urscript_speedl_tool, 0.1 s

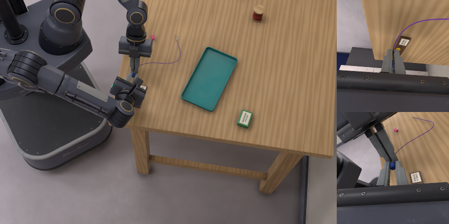R -106 1552 798, 12 50 86, 89 33 -32, 11. L -101 1561 827, -7 87 -50, 99 0 -14, 3. Camera 2438, 1 92 39, 100 -1 0

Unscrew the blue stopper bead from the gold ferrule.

speedl(in_tool([0.000, 0.000, 0.000, 0.04, -0.02, -2.18]), a=5) # right
rq_move(254) # right
speedl(in_tool([0.000, 0.000, 0.000, 0.00, 0.00, 0.00]), a=5) # left
rq_move(254) # left
